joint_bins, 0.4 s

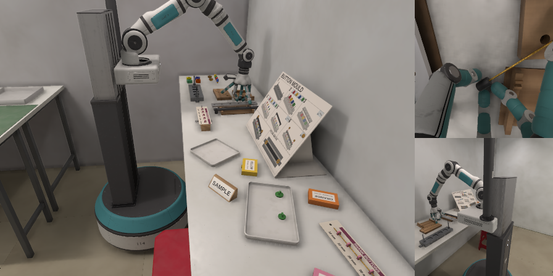R joints -8 51 90 -3 45 -23, 620 66 823, -9 -5 -99, 84 54 -11, 21, tips 0 -19 146, 113 -37 129, 11 15 147, -11 15 147, -113 -37 129. Torso joints 700. Base. Camera 239 -1378 1366, 11 87 -48, 99 -13 0

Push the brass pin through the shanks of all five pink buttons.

128 128 128 128 128 128 16 128 133 127 128 128 128 125 124 128 130 124 128 128 128 128 128 128 128 128
